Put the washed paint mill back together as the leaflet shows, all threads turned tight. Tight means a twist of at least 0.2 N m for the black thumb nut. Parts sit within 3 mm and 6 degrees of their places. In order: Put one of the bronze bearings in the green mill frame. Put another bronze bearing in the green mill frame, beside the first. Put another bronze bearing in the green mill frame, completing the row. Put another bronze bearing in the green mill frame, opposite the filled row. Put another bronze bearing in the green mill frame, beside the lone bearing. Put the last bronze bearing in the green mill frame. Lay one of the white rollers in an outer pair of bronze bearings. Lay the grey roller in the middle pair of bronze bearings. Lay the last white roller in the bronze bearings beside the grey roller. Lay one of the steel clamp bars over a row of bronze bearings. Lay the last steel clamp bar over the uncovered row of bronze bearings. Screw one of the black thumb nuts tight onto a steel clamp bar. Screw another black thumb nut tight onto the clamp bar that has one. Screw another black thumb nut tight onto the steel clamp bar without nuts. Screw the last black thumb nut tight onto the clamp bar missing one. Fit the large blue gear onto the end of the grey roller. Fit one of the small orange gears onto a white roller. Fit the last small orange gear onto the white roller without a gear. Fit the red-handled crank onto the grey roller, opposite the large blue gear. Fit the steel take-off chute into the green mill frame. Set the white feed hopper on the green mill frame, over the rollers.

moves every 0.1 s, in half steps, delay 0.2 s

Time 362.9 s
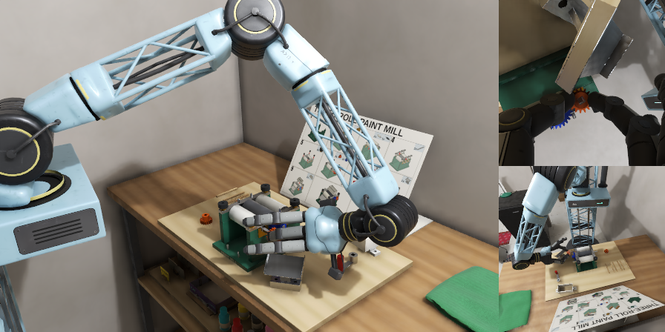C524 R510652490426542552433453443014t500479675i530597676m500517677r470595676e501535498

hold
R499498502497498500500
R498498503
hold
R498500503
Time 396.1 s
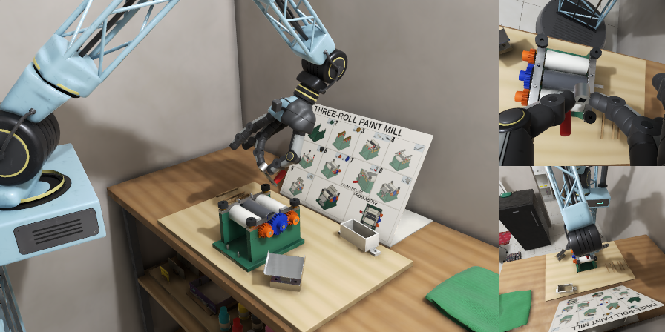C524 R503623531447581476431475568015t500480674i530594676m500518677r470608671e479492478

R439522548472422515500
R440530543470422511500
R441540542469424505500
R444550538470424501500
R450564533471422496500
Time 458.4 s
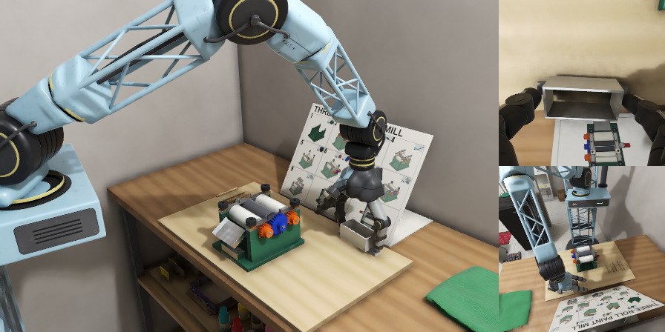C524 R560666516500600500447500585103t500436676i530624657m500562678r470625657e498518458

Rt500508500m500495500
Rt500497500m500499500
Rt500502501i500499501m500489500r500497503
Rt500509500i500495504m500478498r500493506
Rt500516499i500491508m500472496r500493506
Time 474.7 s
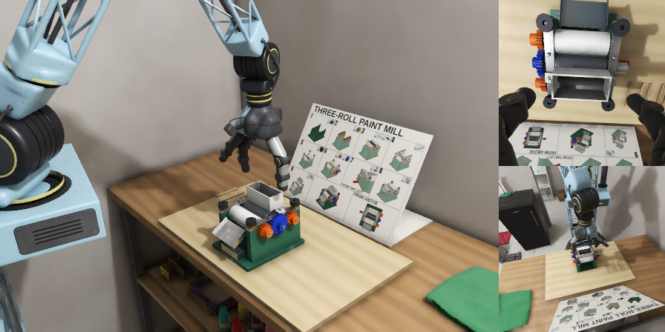C524 R501625525500600500438500579117t500428676i530625657m500569678r470624657e457472460

R495462497e471484492
R497476498e482490495
Re492496497
hold
R500500500
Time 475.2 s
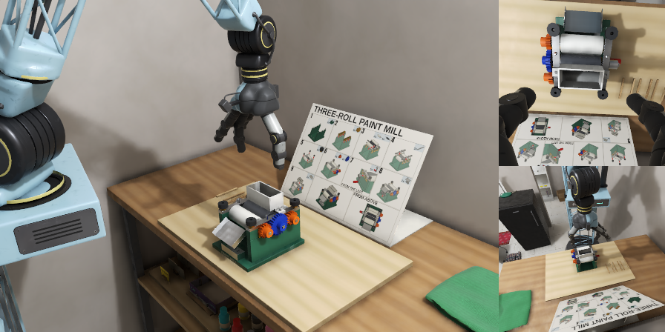C524 R499612523500600500438500579117t500428676i530625657m500569678r470624657e446465456

hold
hold
hold
hold
hold
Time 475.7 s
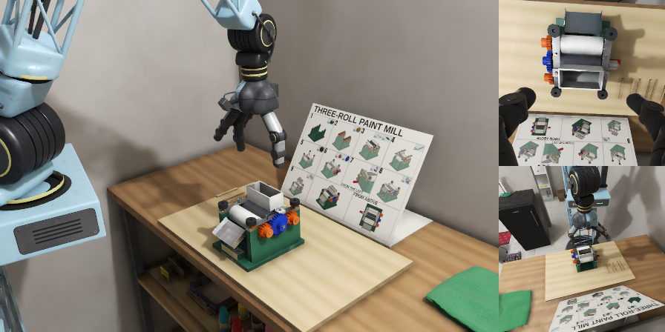C524 R499612523499600500438500579117t500428676i530625657m500569678r470624657e446465456

hold
hold
hold
hold
hold
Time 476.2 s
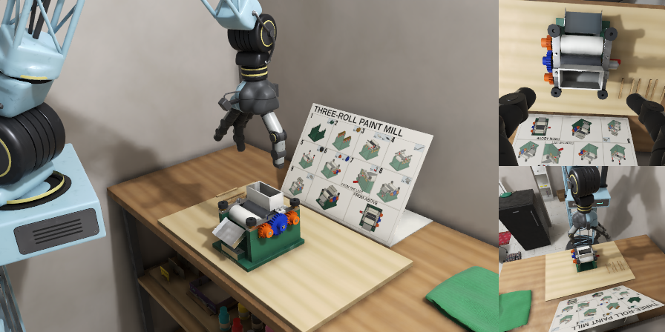C524 R499612523499600500438500579117t500428676i530625657m500569678r470624657e446465456

done
